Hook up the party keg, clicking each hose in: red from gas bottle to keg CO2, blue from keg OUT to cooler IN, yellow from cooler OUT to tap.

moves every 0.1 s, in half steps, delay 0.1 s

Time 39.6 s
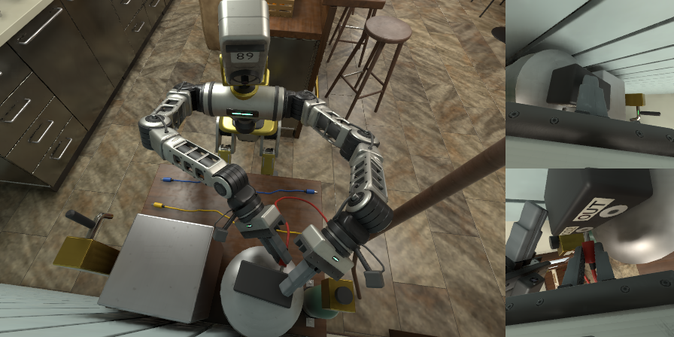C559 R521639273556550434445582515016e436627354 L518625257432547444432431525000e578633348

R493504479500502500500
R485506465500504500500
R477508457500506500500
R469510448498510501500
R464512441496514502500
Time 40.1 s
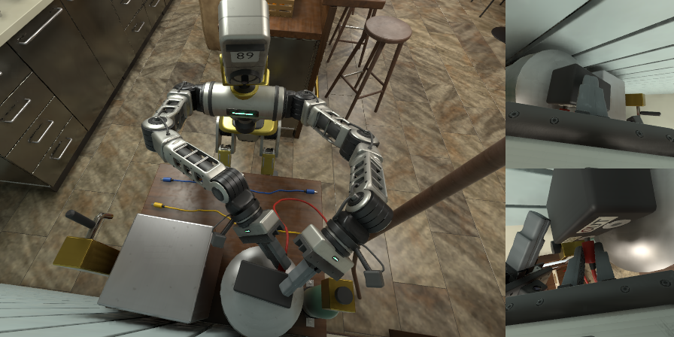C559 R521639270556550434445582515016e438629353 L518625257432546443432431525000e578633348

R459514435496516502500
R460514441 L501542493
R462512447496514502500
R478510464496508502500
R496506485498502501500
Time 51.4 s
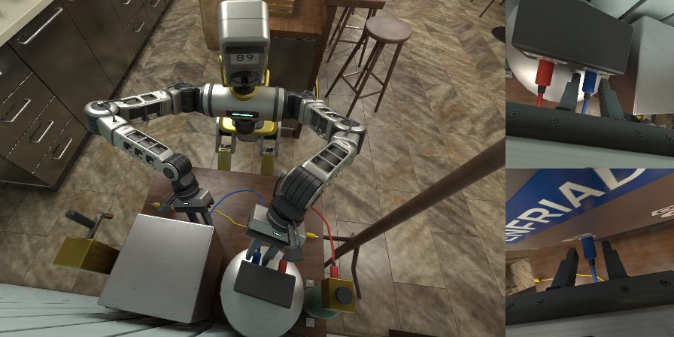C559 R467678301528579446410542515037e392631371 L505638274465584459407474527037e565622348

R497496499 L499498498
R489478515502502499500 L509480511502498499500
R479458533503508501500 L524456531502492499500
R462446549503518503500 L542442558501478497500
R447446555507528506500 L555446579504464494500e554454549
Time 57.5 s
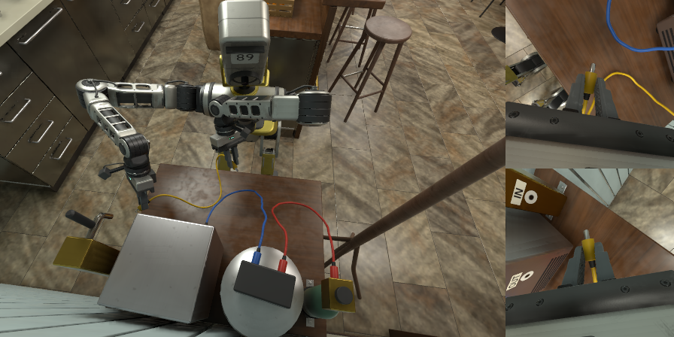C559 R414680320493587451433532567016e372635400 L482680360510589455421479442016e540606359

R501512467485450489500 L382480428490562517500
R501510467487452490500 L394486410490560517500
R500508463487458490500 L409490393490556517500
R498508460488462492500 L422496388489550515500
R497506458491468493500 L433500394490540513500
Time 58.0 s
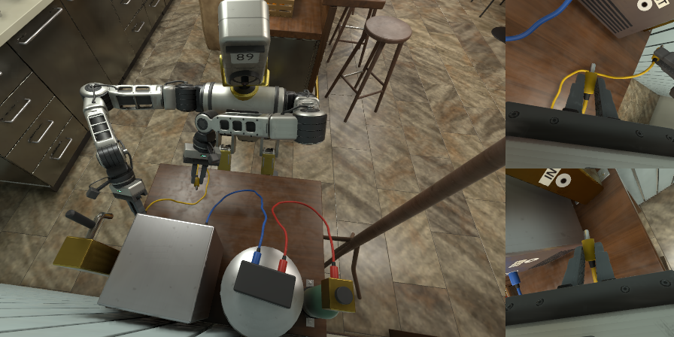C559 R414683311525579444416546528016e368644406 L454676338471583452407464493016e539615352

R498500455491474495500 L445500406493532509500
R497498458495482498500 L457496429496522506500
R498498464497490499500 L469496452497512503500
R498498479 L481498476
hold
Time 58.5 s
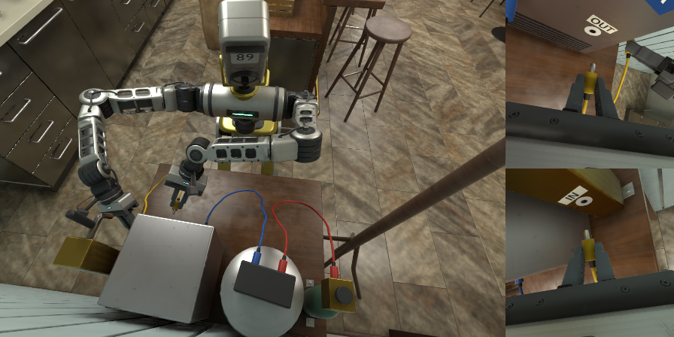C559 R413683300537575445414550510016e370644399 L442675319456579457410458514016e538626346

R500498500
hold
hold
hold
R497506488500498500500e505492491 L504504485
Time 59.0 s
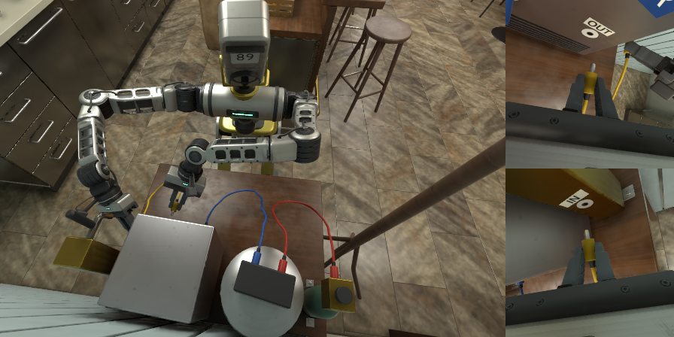C559 R413683299537575445414550510016e370644398 L441675319456579457410458515016e537627346

R492510477 L509508470
R494508470 L510510463
R494506470 L506506463
R495504472 L500504470
R497500477 L499502477
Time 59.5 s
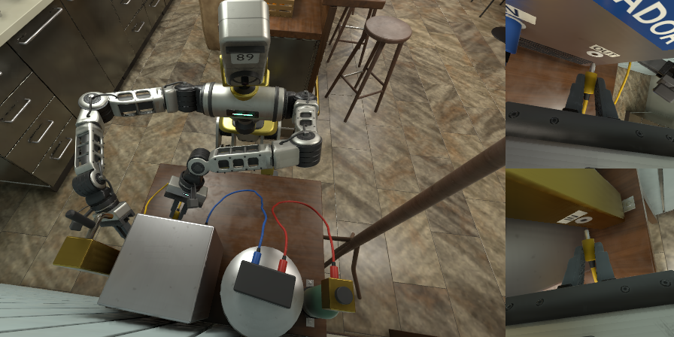C559 R412685293538575446414550509016e372643393 L443677310456579457410458514016e538630344

R498500481 L498500475498498501500
R499500483 L499498468496496502500
R498502486 L503500462494496501500
R497504488498502501500 L507500456494494501500
R497506488 L509500450492492501500
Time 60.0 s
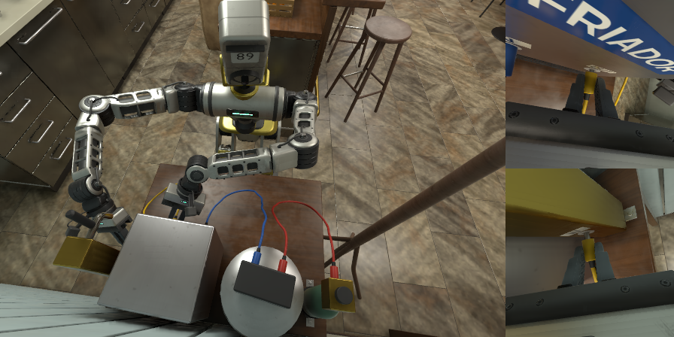C559 R411685289538575446414550509016e374643389 L442677305456578456411458515016e537632344

R497506488 L509500446489490500500
R498506486 L513500449
R498506479 L512502451491490499500
R495502474496504500500 L506502469496494500500
R494498470494504501500 L503504486499498498500
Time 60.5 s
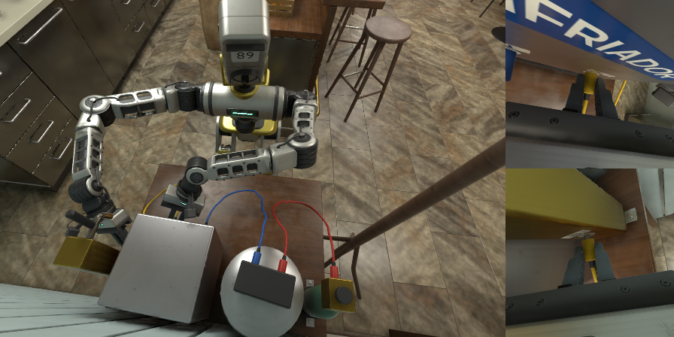C559 R411685288538575445414550509016e375643388 L442677304456578456411458514016e536633344

R494496466491506499500 L501504491502500499500e499494503
R492496462489508500500 L499506492
R492494466
R494496470 L499504494
R497498482494502501500 L500502496
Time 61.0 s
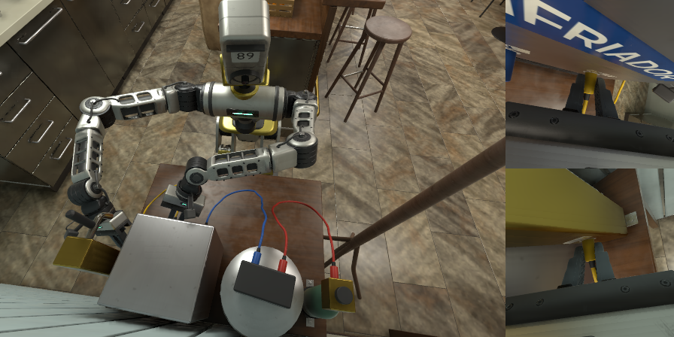C559 R411685286537575445414550510016e375643387 L442677304456579457411458514016e536632344

R498500494500500500500 L500500500500500500500
R501500502502500499500 L500500504500502500500
R502502506503498501500 L499500509502502499500
R502502506 L500498511
hold
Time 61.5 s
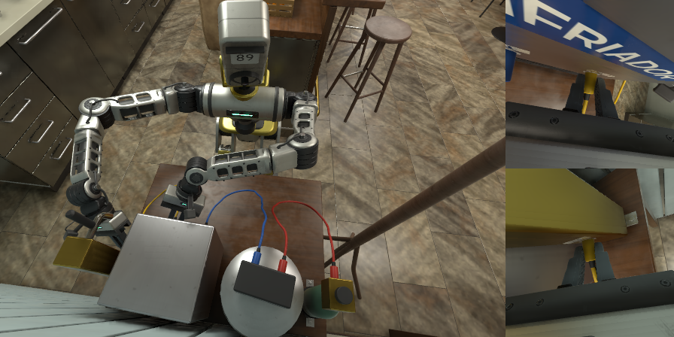C559 R411685286538575446414550509016e375643387 L442677304456579457411458515016e537631344

hold
R502502506502498499521 L498500510502502499521
R502502504 L497500508
L499498503
R499500503 L502496499
R496488526 L512482517
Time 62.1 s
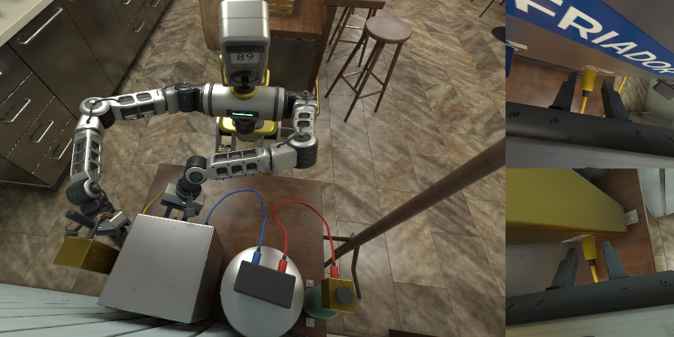C559 R411685287538575447414550509037e375643387 L441677305456579458411458515037e536631344

R493474555 L524462540
R490458583e469496574 L531446567498500496500
R488448599 L535440587499500494500
R490440604 L534438601499500487500
R493438601 L533440603497500484500
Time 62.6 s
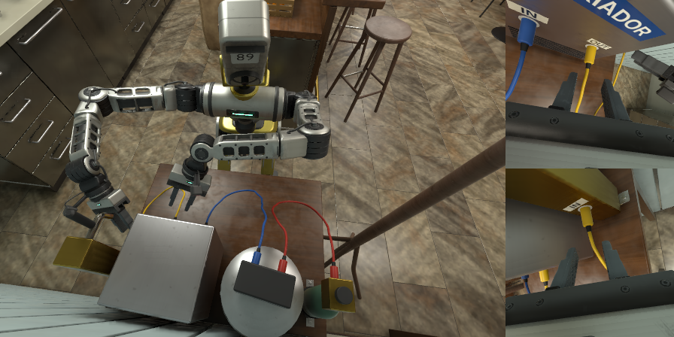C559 R409676304538575446414550509037e369643402 L448666319457580457410460516037e543622347

R494440587 L528442595497500477500
R496446571 L524446577496500476500
R499456553 L517456556497500477500
R500466535 L511468537498500481500
R499482518 L505482517500500489500
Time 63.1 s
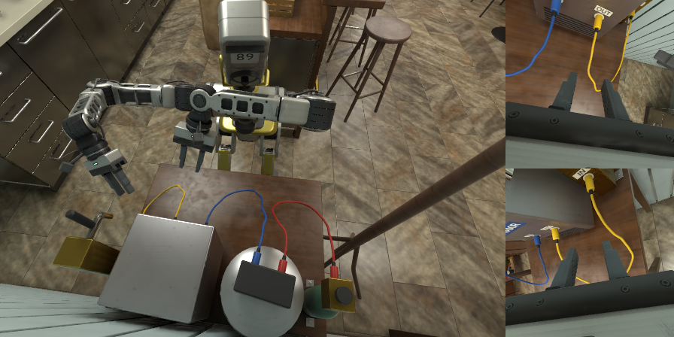C559 R408661325538575446414550509037e365649418 L455651342473584454404478517037e542608357

hold
hold
hold
hold
hold
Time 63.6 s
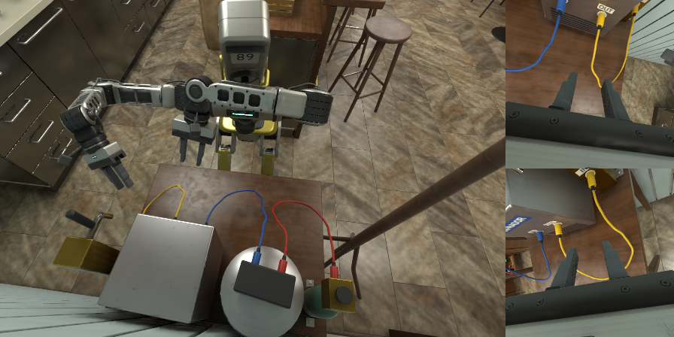C559 R408659328538575447414550509037e365649418 L456648344477586454403483517037e540606359

hold
hold
hold
hold
hold
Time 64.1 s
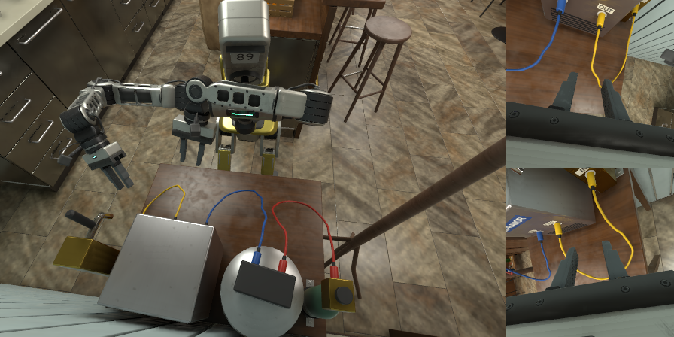C559 R408659328538575447414550509037e365649418 L456648344477586454403483517037e540606359

done
